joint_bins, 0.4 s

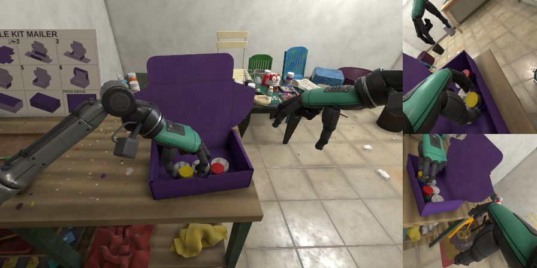R joints 48 57 -13 111 85 -79 -16, 534 -241 928, 8 12 -99, 67 73 14, 88, tips 15 -5 124, 24 98 126, 6 98 125, -10 40 66, -22 39 60. L joints 66 34 -48 108 79 -80 -22, 485 23 856, -1 0 -100, -17 99 0, 44, tips 15 -17 125, 24 -77 126, 7 -76 126, -10 -41 62, -21 -40 56. Torso joints 156. Base. Head -2 26. Camera 199 -3 1204, 77 -3 -64, -3 -100 1

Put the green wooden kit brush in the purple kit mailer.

128 128 128 128 128 128 128 234 128 128 128 128 128 128 128 128 128 128 128 128 128 128 128 141 127 136 130 137 115 138 119 128 128 128 128 128 128 128 128 128 128 128 130 128 128 129 128 128 128 128 128 128
